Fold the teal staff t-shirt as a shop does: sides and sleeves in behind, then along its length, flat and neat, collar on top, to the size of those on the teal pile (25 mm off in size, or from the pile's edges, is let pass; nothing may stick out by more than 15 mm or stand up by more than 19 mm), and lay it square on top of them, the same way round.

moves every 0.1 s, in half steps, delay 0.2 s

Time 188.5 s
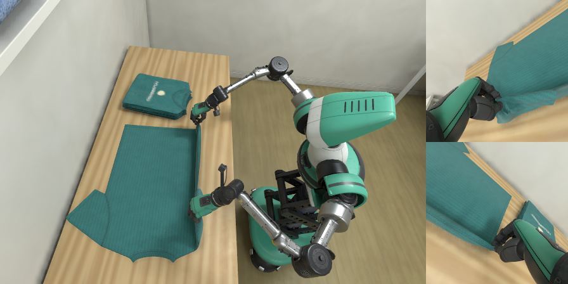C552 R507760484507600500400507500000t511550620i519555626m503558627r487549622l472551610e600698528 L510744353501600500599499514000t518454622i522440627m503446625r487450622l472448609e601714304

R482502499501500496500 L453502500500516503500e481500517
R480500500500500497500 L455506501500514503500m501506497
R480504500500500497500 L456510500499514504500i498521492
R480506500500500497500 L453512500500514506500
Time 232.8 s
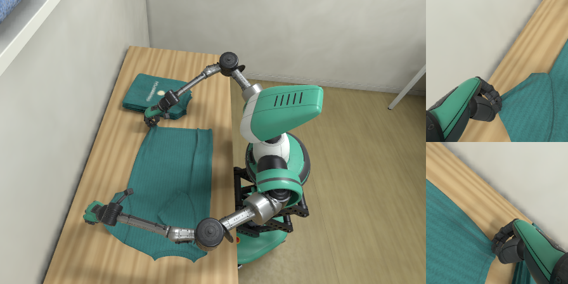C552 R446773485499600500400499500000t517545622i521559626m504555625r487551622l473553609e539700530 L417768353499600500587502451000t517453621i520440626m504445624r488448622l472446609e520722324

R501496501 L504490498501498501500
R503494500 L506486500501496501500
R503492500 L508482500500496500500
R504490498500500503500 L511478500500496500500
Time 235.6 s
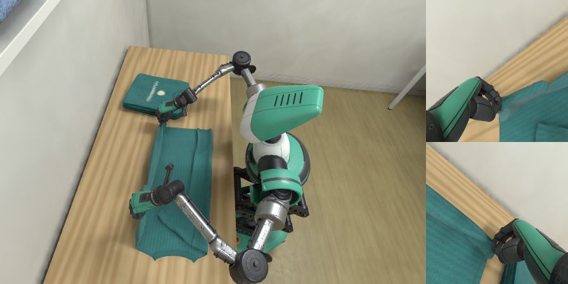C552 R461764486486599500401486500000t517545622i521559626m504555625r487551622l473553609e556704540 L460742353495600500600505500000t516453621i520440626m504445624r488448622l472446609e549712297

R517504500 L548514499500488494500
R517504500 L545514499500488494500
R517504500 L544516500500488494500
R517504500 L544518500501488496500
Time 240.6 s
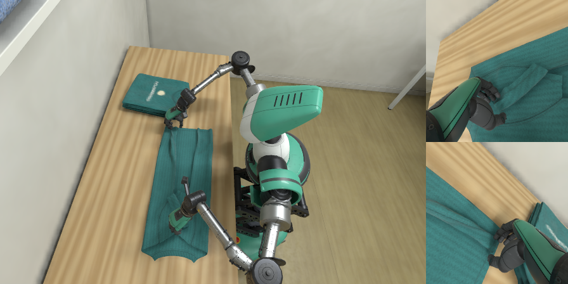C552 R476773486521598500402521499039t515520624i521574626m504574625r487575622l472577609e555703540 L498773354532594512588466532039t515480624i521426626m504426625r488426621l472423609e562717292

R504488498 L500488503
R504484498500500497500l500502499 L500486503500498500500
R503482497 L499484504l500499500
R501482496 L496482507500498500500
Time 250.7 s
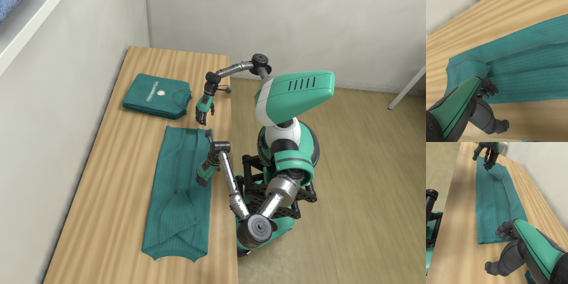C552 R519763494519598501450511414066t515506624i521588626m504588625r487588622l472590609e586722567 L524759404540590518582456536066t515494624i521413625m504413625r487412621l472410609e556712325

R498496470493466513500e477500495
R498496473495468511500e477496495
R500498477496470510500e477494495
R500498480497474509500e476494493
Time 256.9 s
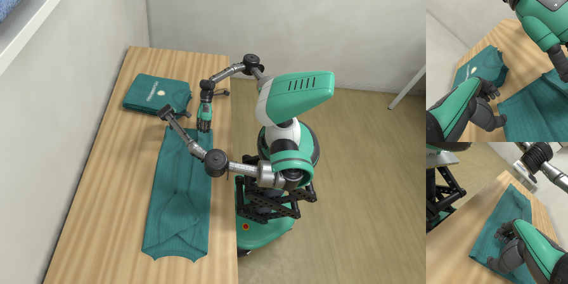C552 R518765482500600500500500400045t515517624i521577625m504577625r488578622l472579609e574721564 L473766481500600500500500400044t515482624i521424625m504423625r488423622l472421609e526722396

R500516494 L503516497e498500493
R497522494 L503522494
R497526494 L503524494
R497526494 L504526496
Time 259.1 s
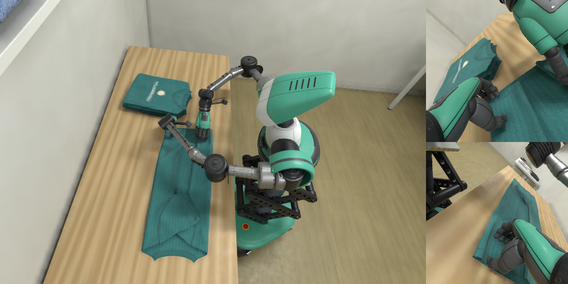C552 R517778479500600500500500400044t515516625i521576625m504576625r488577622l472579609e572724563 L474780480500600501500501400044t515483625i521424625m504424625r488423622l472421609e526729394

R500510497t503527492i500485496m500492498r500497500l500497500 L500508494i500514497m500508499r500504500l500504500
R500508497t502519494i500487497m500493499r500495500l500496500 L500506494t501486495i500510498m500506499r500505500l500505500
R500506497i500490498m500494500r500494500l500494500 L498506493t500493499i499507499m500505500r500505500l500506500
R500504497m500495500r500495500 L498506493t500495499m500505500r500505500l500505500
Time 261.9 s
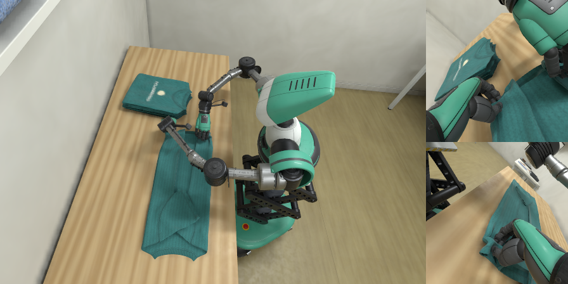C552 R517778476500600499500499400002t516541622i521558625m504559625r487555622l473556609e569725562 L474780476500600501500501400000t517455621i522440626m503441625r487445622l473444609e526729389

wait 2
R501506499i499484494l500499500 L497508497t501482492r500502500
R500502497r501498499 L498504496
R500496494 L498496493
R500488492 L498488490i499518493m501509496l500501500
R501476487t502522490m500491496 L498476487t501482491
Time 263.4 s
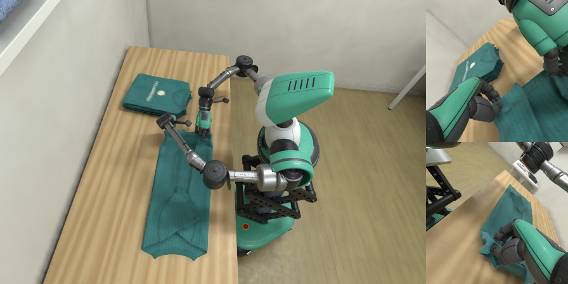C552 R517765469500600500500500400002t516542622i522559626m503558625r487553622l472553609e564722560 L474766469500600500500500400000t517455621i519440626m505442626r487447622l472446609e525723382

R499458472 L499458472
R499460469 L499458469
R498460468 L499460469e504476479
R498460468 L499460466
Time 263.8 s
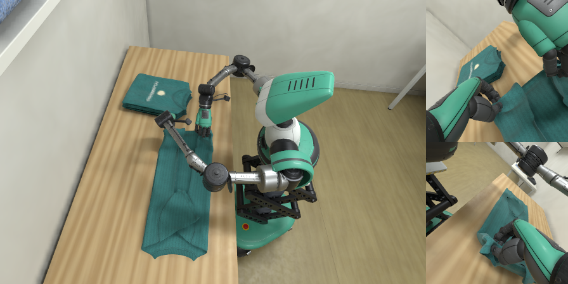C552 R517756463500600500500500400002t516542622i522559626m503558625r487553622l472553609e559720557 L473757464500600500500500400000t517455621i519440626m505442626r487447622l472446609e525720377

R498460468 L501460467
R499462469 L499462466
R498462468 L498462468
R496462466 L499462466
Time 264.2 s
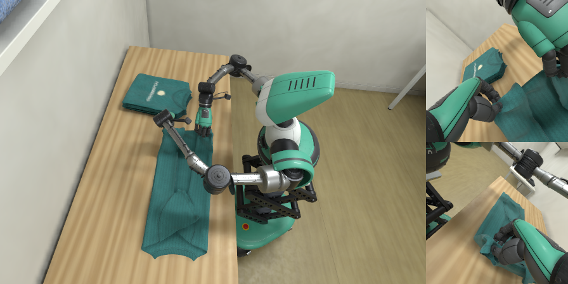C552 R516748456501600500500500400002t516542622i522559626m503558625r487553622l472553609e553717553 L473749457500600500500500400000t517455621i519440626m505442626r487447622l472446609e526715372

R499464466 L499464466
R499464466e475476474 L499462463
R499464463r500499499 L501464465
R498464462 L499464463
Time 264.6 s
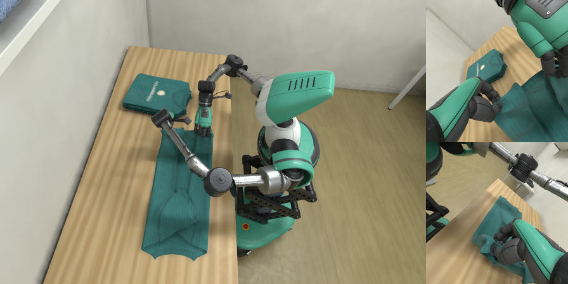C552 R516740449501600500500500400002t516542622i522559626m503558625r487553622l472553609e547714547 L473741450500600500500500400000t517455621i519440626m505442626r487447622l472446609e527713368

R499464463499500501500 L499464463e508480480
R499466463 L499466460
R499468463 L501468462
R498470465 L501470465
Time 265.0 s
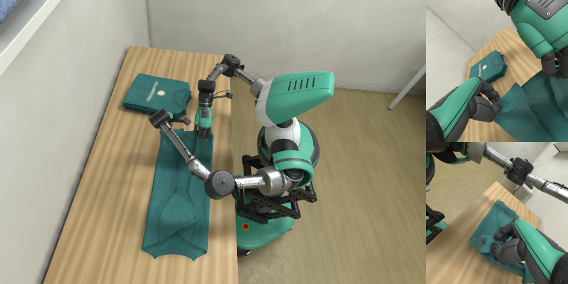C552 R516732442501600500500500400002t516542622i522559626m503558625r487552622l472553609e542710541 L473734442500600500500500400000t517455621i519440626m505442626r487447622l472446609e528710364

R499474469 L501474470
R501480476 L501480476
R501484482 L500484480
R500490486 L500490486
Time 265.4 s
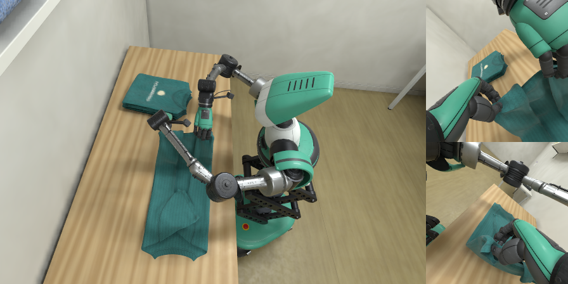C552 R516726435500600499500499400002t516542622i522559626m503558625r487552622l472553609e537706534 L473728435500600500500500400000t517455621i519440626m505442626r487447622l472446609e530707361

R500494492e500488494 L500494492
Re501492499
hold
L501500501
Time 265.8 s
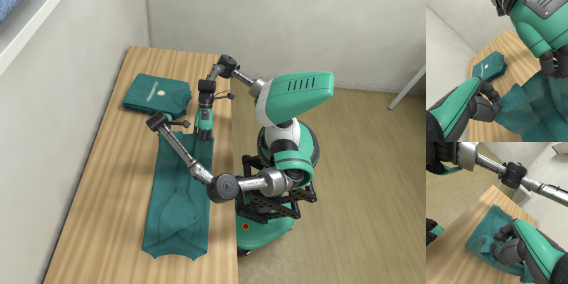C552 R516724431500600499500499400002t516542622i522559626m503558625r487552622l472553609e536704532 L473726432500600500500500400000t517455621i519440626m505442626r487447622l472446609e530707359

R500498500
hold
hold
hold
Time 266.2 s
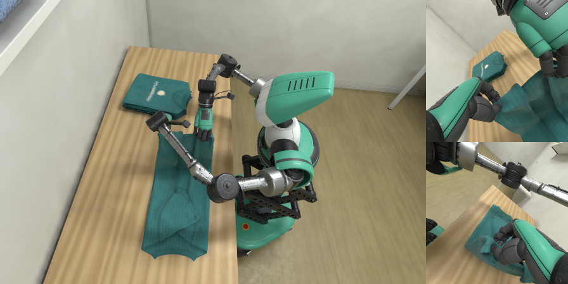C552 R515724431500600499500499400002t516542622i522559626m503558625r487552622l472553609e536704532 L473726432501600500500500400000t517455621i519440626m505442626r487447622l472446609e530707359

L501498501
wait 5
B500506500
B500518500
B500533500
R501500487503500500500 L501500487501500501500 B501545501
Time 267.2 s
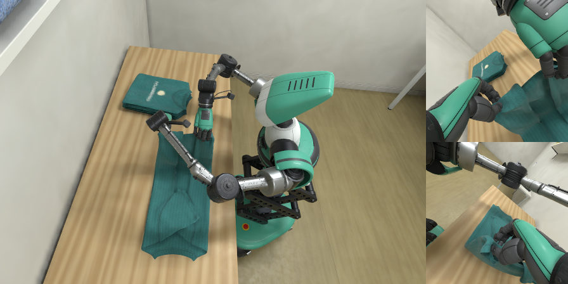C552 R516724431500600499500499400002t516542622i522559626m503558625r487552622l472553609e536704531 L473725432500600500500500400000t517455621i519440626m505442626r487447622l472446609e530706359

B501554501
B501558501
B501559500
B501556500
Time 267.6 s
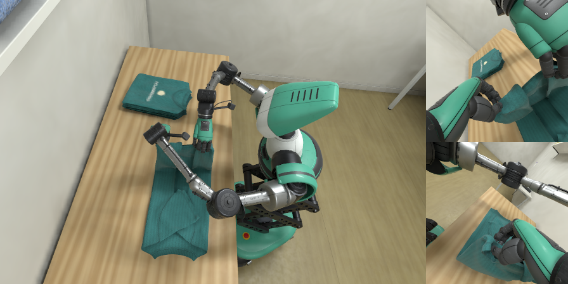C552 R515724413500600500500500400002t516542622i522559626m503558625r487552622l472553609e536704514 L473725414500600500500500400000t517455621i519440626m505442626r487447622l472446609e530706341

B501549500
B500538501
B500524501
B500511500
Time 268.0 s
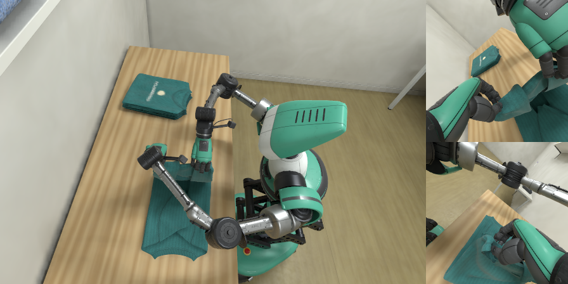C552 R515724390500600500500500400002t516542622i522559626m503558625r487552622l472553609e535704491 L472725390500600500500500400000t517455621i519440626m505442626r487447622l472446609e530707318

hold
hold
hold
hold
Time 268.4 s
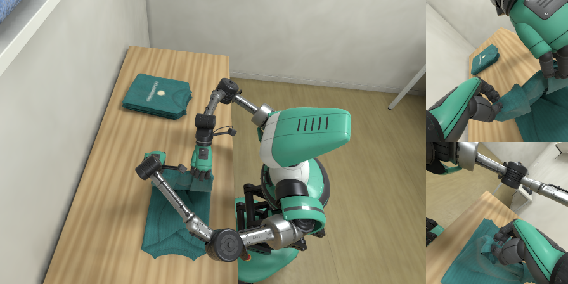C552 R515724383500600500500500400002t516542622i522559626m503558625r487552622l472553609e535704484 L472725384500600501500501400000t517455621i519440626m505442626r487447622l472446609e530707312

hold
hold
R500500500 L500500500
R500502494 L500502494
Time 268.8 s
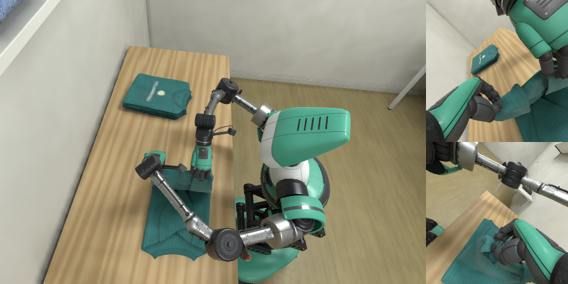C552 R515724384500600500500500400002t516542622i522559626m503558625r487552622l472553609e535704484 L472725384500600500500500400000t517455621i519440626m505442626r487447622l472446609e530707312

R500504486 L500504486
R500506477 L500506477
R498510470 L498510470
R496514466 L496514466
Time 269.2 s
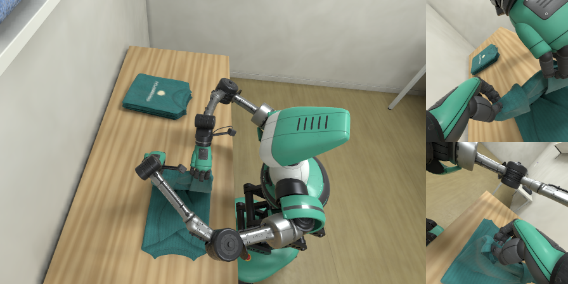C552 R515724383500600500500500400002t516542622i522559626m503558625r487552622l472553609e535704483 L472726383500600500500500400000t517455621i519440626m505442626r487447622l472446609e530707311

R496518463 L495518462
R496522460 L496520460
R498524459501500501500 L496522460
R499524460e489494471 L498522462
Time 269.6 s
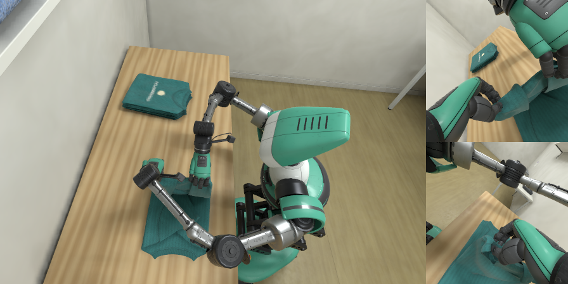C552 R514727377501600500500500400002t516542622i522559626m503558625r487552622l472553609e532704478 L471728378500600500500500400000t517455621i519440626m505442626r487447622l472446609e532709307

R499524463e491498475 L498524465
R498524468 L499526466
R499528469 L498528468
R499528469 L498528468
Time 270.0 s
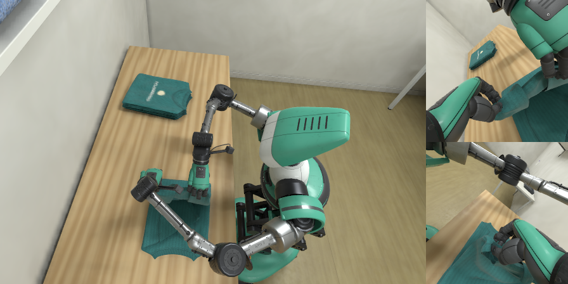C552 R514732368500600501500501400002t516542622i522559626m503558625r487552622l472553609e529704472 L471734369500600500500500400000t517455621i519440626m505442626r487447622l472446609e534712302

R499530469 L498530470e510508481
R498534470 L498532470
R499538472 L499536472
R501536473 L499538472
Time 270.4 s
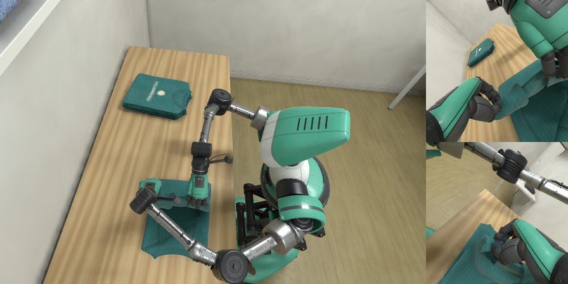C552 R513738361500600501500501400002t516542622i522559626m503558625r487552622l472553609e527706466 L470740362500600500500500400000t517455621i519440626m505442626r487447622l472446609e536715298

R501538476e495510482 L499538475
R500540477e497508486 L500538477
R500540480 L500540480
R501542482 L500542480
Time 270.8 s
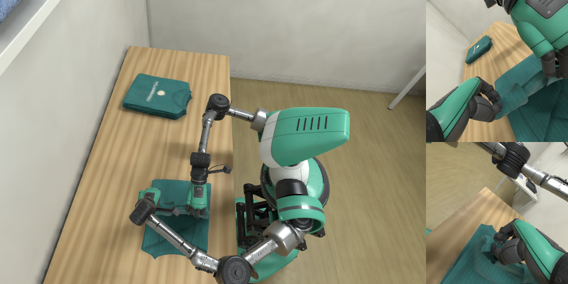C552 R513747356500600501500501400002t516542622i522559626m503558625r487552622l472553609e526709462 L470748356500600500500500400000t517455621i519440626m505442626r487447622l472446609e538718294

R501540484 L500542483
R503540486 L500540486
R501538487 L501540487
R501538490 L501536490
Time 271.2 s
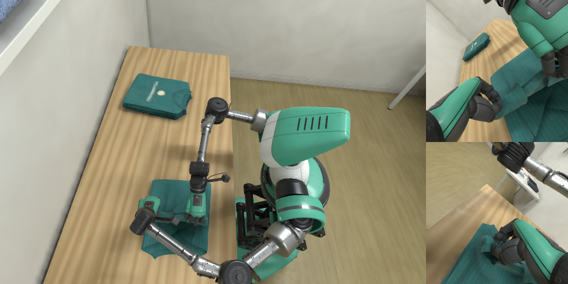C552 R513755352501600501500501400002t516542622i522559626m503558625r487552622l472553609e525712459 L470757352500600500500500400000t517455621i519440626m505442626r487447622l472446609e540722292

R500532494 L501530493
R501524496 L500524494
R500516497 L500516497
R501510499 L501508499
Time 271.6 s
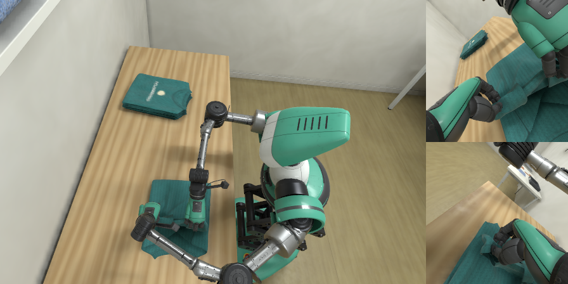C552 R513763349500600501500501400002t516542622i522559626m503558625r487552622l472553609e524716457 L470764350500600500500500400000t517455621i519440626m505442626r487447622l472446609e541725291

L500504500
hold
hold
hold
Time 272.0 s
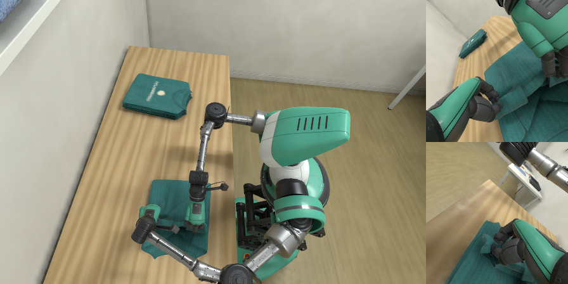C552 R513765349500600500500500400002t516542622i522559626m503558625r487552622l472553609e524717456 L470767349500600500500500400000t517455621i519440626m505442626r487447622l472446609e541726291

R500506500 L503504500
R500512500 L503512500
R501518499496500502500e500506506 L500518500497500500500
R501518499492500500500e502508513 L499518499492500500500e497494503
R501514501490500499500 L500514500489500500500
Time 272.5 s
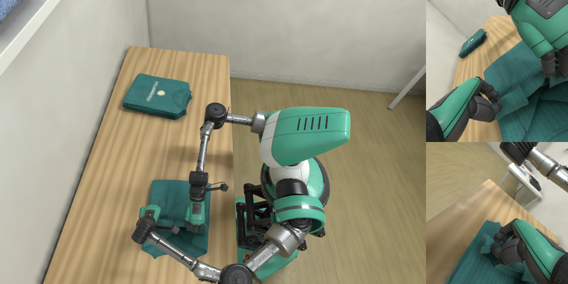C552 R513767349500600501500501400002t516542622i522559626m503558625r487552622l472553609e524718456 L470768350500600500500500400000t517455621i519440626m505442626r487447622l472446609e542727291

R501510501490500499500 L500508500490500502500
R501504499490500502500t501512495i499490496m501497498r500504501l499505501 L501504499492500500500t500491496i501511496m500503498r500496500l499495501
R501500496490500502500t500494501i499503499m501507500r500509500l498513501 L500500494492500500500t499509501i502498499m499493499r500488500l499488501
R501498493490500499500t499481502i499512499m500513500r500520500l499517500 L501498493490500499500t498522503i501489500m499487500r501485499l500484500
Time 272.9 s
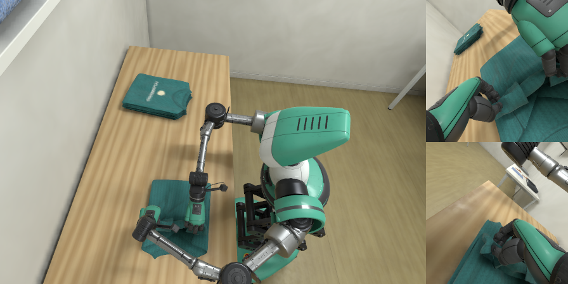C552 R513770349500600494500494400002t516542622i522559626m503558625r487552622l472553609e525720459 L470771349500600494500494400000t517455621i519440626m505442626r487447622l472446609e541726292

R500500494490500499500t499478502i500514500m500513500r500516499l501515499 L500498494489500500500t498524503i501487500m500487500r501489499l501489499
R500498494490500502500i500511500m500508500 L501498496489500500500i500489500m500492500r500490500l501492499
R501498496490500502500t500494500i500504500r500504500l501505500 L501498496492500500500t500506500i500496500l500494500
R501498493490500499500t500499500 L501496496492500500500l500496500
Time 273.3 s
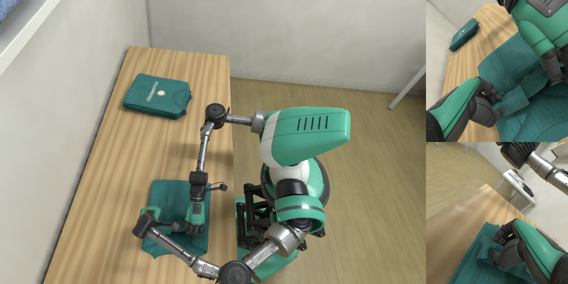C552 R513770347500599487500487401027t515527624i521569625m504570625r487569622l471570610e525723461 L470771348500599487500487401027t515473624i521431626m504430625r488433621l472431610e540725292

R500498494490500499500r500501500 L500498494489500500500i500501500r500499500
R500498494490500499500 L500498494489500500500
R501498496492500500500 L500498494492500500500
R501498493490500502500 L500496494492500500500
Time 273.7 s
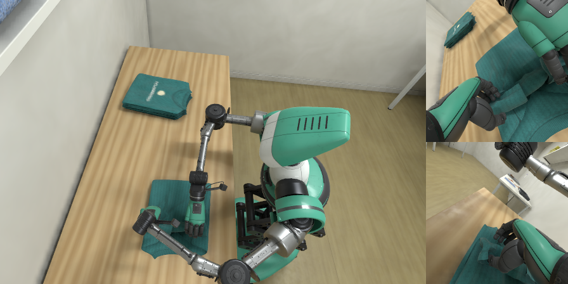C552 R513770346500598481500481402037t515521624i521573625m504573625r487573622l472575610e525725462 L470771347500598481500481402037t515479624i521427626m504427625r487427622l472426609e539724293

R501498493490500502500 L501498493490500499500
R501498496490500499500 L500498494489500500500
R501498496490500499500 L501498496492500500500
L501498499494500500500
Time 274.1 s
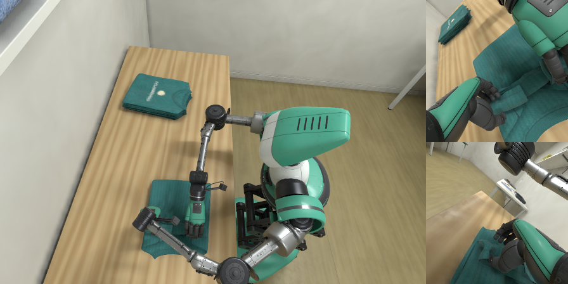C552 R513769344500596474500474404037t515521624i521573625m504573625r487573621l472575610e526728463 L470771345500596474500474404036t515479624i521428625m504427625r487427622l472426609e539722294

hold
R500500500
hold
hold
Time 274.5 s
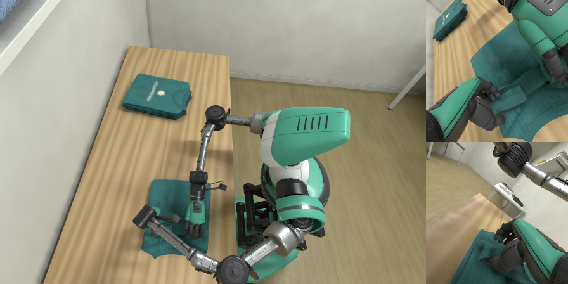C552 R513769343500595469500469405037t515521624i521573625m504573625r487573621l472575610e526730464 L470770344500595469500469405036t515479624i521428625m504427625r487427622l472426609e538722295

R500496497t500495500i500505500m500506500r500505500l500506500 L501496499t500506500i500494500m500495500r500494500l500494500
R500492494t500489500i500511500m500511500r500511500l500511500 L501492496t500511500i500489500m500489500r500489500l501491500
R501484490497500500500t500484500i500515500m500515500r500516500l500515499 L503484491t500516500i500484500m500484500r500485500l500485499
R501478490m500511500 L503480489497500500500r500488500
R501476490496500502500i500506500 L504476490
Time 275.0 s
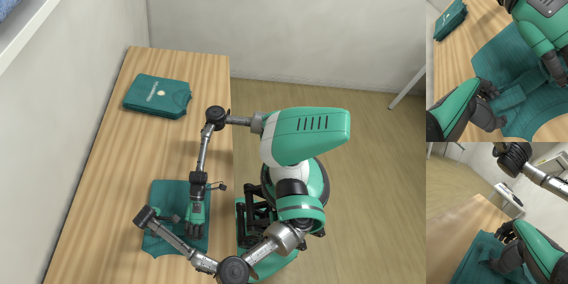C552 R513768343500595469500469405052t515514624i521580625m504581625r487581621l472584610e526729464 L470770343500595469500469405052t515486624i521420625m504420625r487419622l473418610e538722294

R500476494494500500500 L506478494496500499500
R499482499493500499500 L506482497494500500500l500499500
R499486504492500500500 L506488503l501500500
R499492516490500502500 L507492513494500500500l500499500
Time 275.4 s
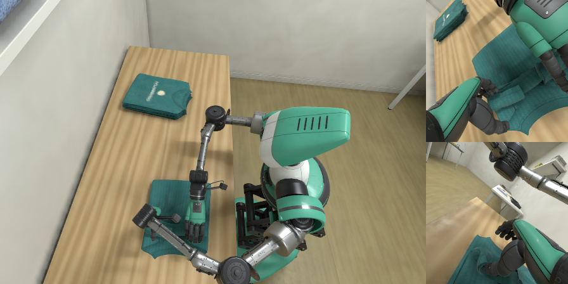C552 R513763341500594466500466406070t515504624i521589625m504589625r487590621l472591609e526729463 L471765342500594467500467406070t515496624i521411625m504411625r487410622l472409608e539720294

R498494528489500500500 L510494524494500500500
R497496535487500499500e516516543 L511494532494500500500e490488513
R497498535489500500500e516516541 L508496532494500500500l500501500
R499500527492500500500e513512529 L505498527
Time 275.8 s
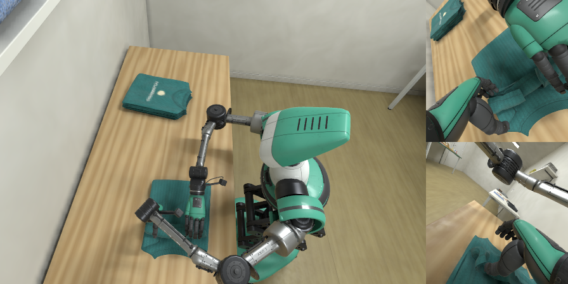C552 R512762345500591459500459409070t515504624i521589625m504589625r487590621l472591609e528731468 L472764345500593463500463407070t515496624i521411625m504411625r487410622l472408608e538719294

R498506517 L505506518
R497512509 L503512511
R499520507 L504520507
R500524506 L503522506
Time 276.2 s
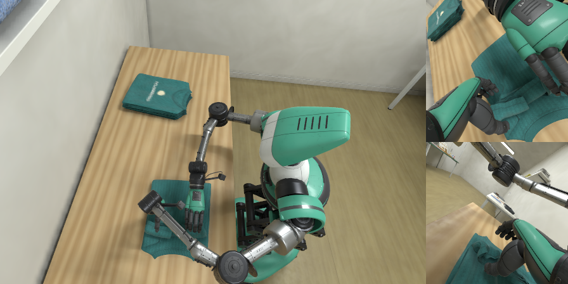C552 R511762349500589454500454411070t515504624i521589625m504589625r487590621l472591609e530734474 L473764350500592461500461408070t515496624i521411625m504411625r487410622l472409608e537717297

R500522503 L502522504
R500518500 L500518503
R500512500 L500512500
L500504500
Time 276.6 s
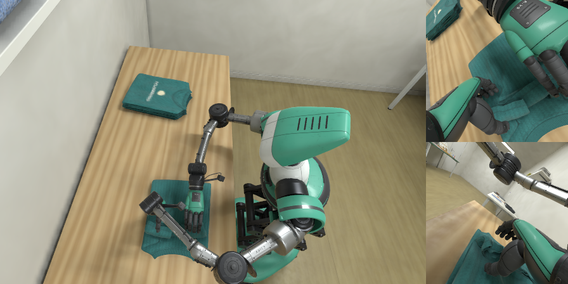C552 R511767350500589455500455411070t515504624i521589625m504589625r487590621l472591609e531736475 L474769351500592461500461408070t515496624i521411625m504411625r487410622l472409608e537719297

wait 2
R501500499 L500500500
R501502499 L500502497
R503506497 L500504494
R503506497 L501506493
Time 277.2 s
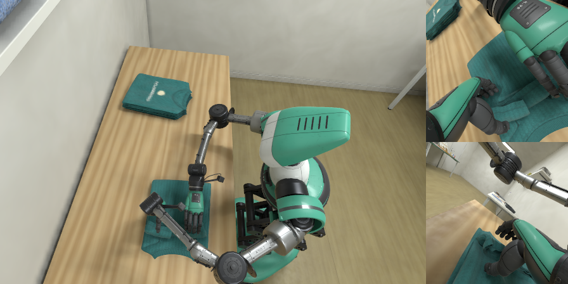C552 R511768350500589455500455411070t515504624i521589625m504589625r487590621l472591609e532737475 L474770351500592462500462408070t515496624i521411625m504411625r487410622l472409608e537720297

R504506493 L500506492
R503506489 L500506489
R502506483 L500504483
R502504480 L501502479
